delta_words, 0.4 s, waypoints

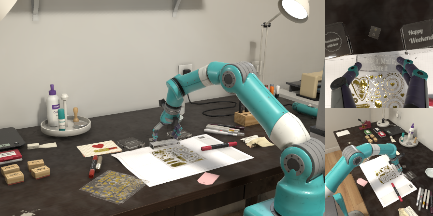R 18 542 1421, -18 93 33, 87 0 49, 72, tips 0 -44 122, 10 43 123, -10 43 123. Camera 581, 0 29 96, 100 -1 0

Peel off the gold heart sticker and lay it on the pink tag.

R right 0 open 34t500452481i500547482m500549480
